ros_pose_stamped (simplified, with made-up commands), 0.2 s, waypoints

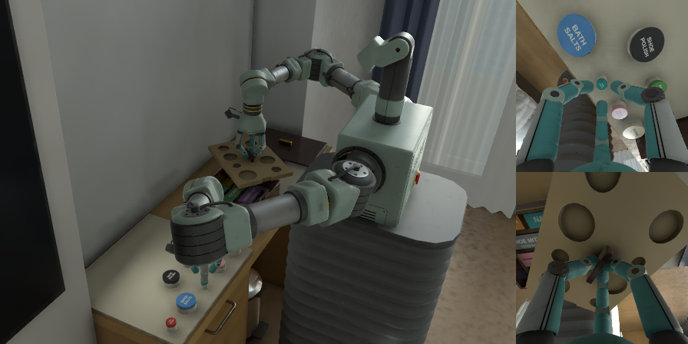R 456 -168 151, 0 -1 -100, -61 -79 1, 4, tips 0 -15 146, 4 5 146, -7 5 145. L 357 301 65, 0 0 -100, 100 3 0, 29, tips 0 23 147, 19 -11 146, -19 -11 147. Base. Camera -150 1165 985, 34 -78 -52, -90 -42 5
right_pose: {position: {x: 0.4563, y: -0.1680, z: 0.1508}, orientation: {x: 0.946, y: -0.325, z: 0.001, w: 0.005}}
right_gripper: {position: 0.0040}
right_thumb: {thumb_x: 0.0000, thumb_y: -0.0150, thumb_z: 0.1465}
right_index: {index_x: 0.0040, index_y: 0.0053, index_z: 0.1457}
right_middle: {middle_x: -0.0066, middle_y: 0.0052, middle_z: 0.1446}
left_pose: {position: {x: 0.3567, y: 0.3010, z: 0.0649}, orientation: {x: -0.697, y: -0.717, z: 0.000, w: 0.002}}
left_gripper: {position: 0.0290}
left_thumb: {thumb_x: 0.0000, thumb_y: 0.0229, thumb_z: 0.1467}
left_index: {index_x: 0.0193, index_y: -0.0112, index_z: 0.1465}
left_middle: {middle_x: -0.0192, middle_y: -0.0113, middle_z: 0.1466}
base: {forward: 0.0000, left: 0.0000, turn_left: 0.000}

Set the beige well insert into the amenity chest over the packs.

right_pose: {position: {x: 0.4525, y: -0.1164, z: 0.1470}, orientation: {x: 0.871, y: -0.491, z: 0.004, w: 0.005}}
right_gripper: {position: 0.0096}
right_thumb: {thumb_x: 0.0000, thumb_y: 0.0051, thumb_z: 0.1351}
right_index: {index_x: -0.0167, index_y: -0.0090, index_z: 0.1287}
right_middle: {middle_x: 0.0126, middle_y: -0.0074, middle_z: 0.1306}
left_pose: {position: {x: 0.3566, y: 0.3011, z: 0.0650}, orientation: {x: -0.697, y: -0.717, z: 0.000, w: 0.002}}
left_gripper: {position: 0.0293}
left_thumb: {thumb_x: 0.0000, thumb_y: 0.0230, thumb_z: 0.1459}
left_index: {index_x: 0.0195, index_y: -0.0114, index_z: 0.1466}
left_middle: {middle_x: -0.0194, middle_y: -0.0116, middle_z: 0.1467}
